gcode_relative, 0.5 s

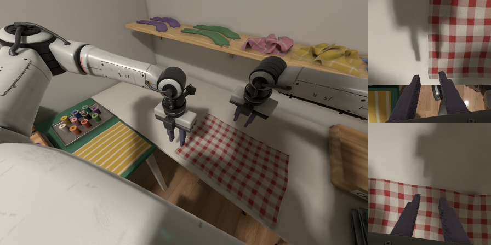R 560 -51 881, 30 -6 -95, -27 -96 -3, 37. L 375 167 852, 0 0 -100, -8 -100 0, 37. Base. Head 24 49. Camera 141 32 1276, 60 26 -76, 41 -91 0

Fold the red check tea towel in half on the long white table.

T1 G91 G1 X-0.8 Y-9.7 Z0.1 A0.0 B0.0 C-1.0 S36.9
T2 G91 G1 X2.6 Y-6.2 Z-0.1 A0.0 B0.0 C-1.1 S37.4
M100 (base) -0.2 -0.1 1.7
